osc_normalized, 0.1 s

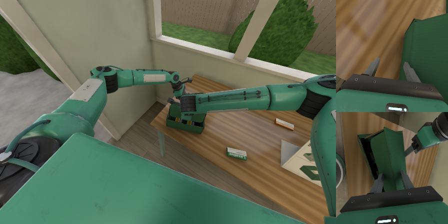R 546 62 157, 51 4 -86, 86 8 51, 48. L 702 104 84, 4 -50 -87, -100 -9 0, 70. Base. Camera 126 27 683, 57 21 -79, 35 -94 0

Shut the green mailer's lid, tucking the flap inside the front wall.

[-0.018, -0.003, -0.040, 0.005, -0.077, 0.001, 0.13, 0.000, 0.000, 0.000, 0.000, 0.000, 0.000, -0.28, 0.000, 0.000, 0.000]
